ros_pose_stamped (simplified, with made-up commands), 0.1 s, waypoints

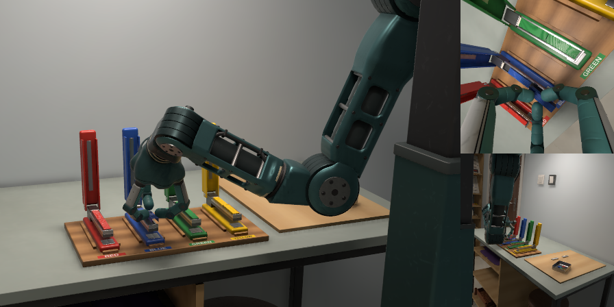R 322 355 62, 35 3 -93, -93 1 -35, 14, tips 0 -15 136, 14 8 137, -13 8 137. Base. Camera -759 659 473, 89 -38 -25, -39 -92 3
pose: {position: {x: 0.3217, y: 0.3551, z: 0.0619}, orientation: {x: -0.694, y: 0.696, z: -0.115, w: 0.140}}
gripper: {position: 0.0142}
thumb: {thumb_x: 0.0000, thumb_y: -0.0146, thumb_z: 0.1358}
index: {index_x: 0.0138, index_y: 0.0080, index_z: 0.1367}
middle: {middle_x: -0.0135, middle_y: 0.0078, middle_z: 0.1370}
base: {forward: 0.0000, left: 0.0000, turn_left: 0.000}

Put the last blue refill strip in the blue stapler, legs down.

pose: {position: {x: 0.3225, y: 0.3558, z: 0.0558}, orientation: {x: -0.694, y: 0.697, z: -0.113, w: 0.141}}
gripper: {position: 0.0114}
thumb: {thumb_x: 0.0000, thumb_y: -0.0149, thumb_z: 0.1351}
index: {index_x: 0.0115, index_y: 0.0069, index_z: 0.1359}
middle: {middle_x: -0.0113, middle_y: 0.0068, middle_z: 0.1361}
base: {forward: 0.0000, left: -0.0001, turn_left: 0.001}
